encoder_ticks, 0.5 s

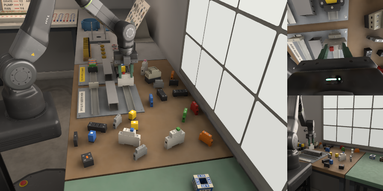R joints -15 39 94 0 47 118, 523 55 935, 0 0 -100, 97 -24 0, 44. Torso joints 493. Base. Camera 135 -936 1494, 37 76 -54, 90 -43 3
1880,2489,3116,2049,2588,3395,44,493,0,0,2048

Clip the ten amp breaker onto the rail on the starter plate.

1882,2489,3117,2048,2588,3392,34,493,0,0,2048
